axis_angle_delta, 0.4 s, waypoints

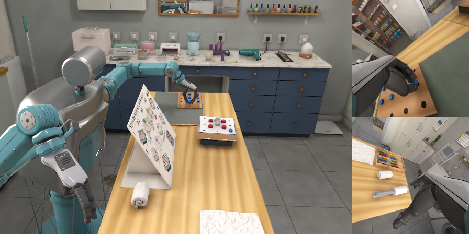R 465 -553 1073, 0 0 -100, 87 -50 0, 96, tips 15 -12 123, 21 106 124, 4 106 125. L 488 583 877, 0 0 -100, -91 -42 0, 11, tips 15 -33 124, 24 -59 125, 7 -59 125. Base. Camera 836 -1047 1588, -23 87 -44, 97 26 1

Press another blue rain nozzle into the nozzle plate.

right position: 0.0 0.0 0.0
left position: 3.0 -3.4 5.4; rotation: -0.04 -0.06 -1.00 1.5; gripper: 0.0; thumb: 0.0 -0.8 -0.2; index: -0.1 0.4 -0.1; middle: 0.0 0.4 -0.1
